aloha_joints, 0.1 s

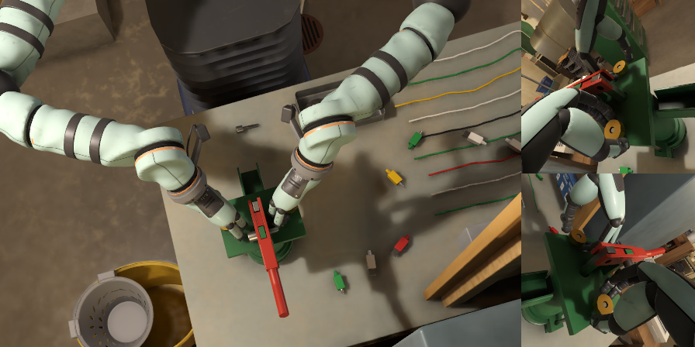R joints 88 56 -74 99 91 -66 54, 568 -102 221, -1 -1 -100, 86 51 -1, 30, tips 11 19 104, 21 61 105, 5 63 105. L joints 86 40 -66 85 98 -68 30, 572 8 219, 0 1 -100, -62 79 1, 28, tips 16 -19 104, 20 -59 105, 4 -61 104. Torso joints 245. Base. Camera 879 -21 1303, -33 0 -94, 26 96 -9
[1.509, 0.706, -1.154, 1.481, 1.715, -1.184, 0.520, 0.35, 0.016, -0.019, 0.104, 0.020, -0.059, 0.105, 0.004, -0.061, 0.104, 1.542, 0.984, -1.291, 1.719, 1.580, -1.147, 0.950, 0.37, 0.011, 0.019, 0.104, 0.021, 0.061, 0.105, 0.005, 0.063, 0.105, 0.245, 0.000, 0.000, 0.000]

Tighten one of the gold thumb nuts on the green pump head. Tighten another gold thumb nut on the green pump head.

[1.604, 0.702, -1.289, 1.591, 1.470, -1.310, 1.284, 0.37, 0.014, -0.017, 0.104, 0.020, -0.060, 0.105, 0.004, -0.060, 0.103, 1.452, 0.953, -1.159, 1.544, 1.962, -1.125, 0.146, 0.39, 0.012, 0.018, 0.104, 0.021, 0.061, 0.105, 0.005, 0.061, 0.105, 0.245, 0.000, 0.000, 0.000]
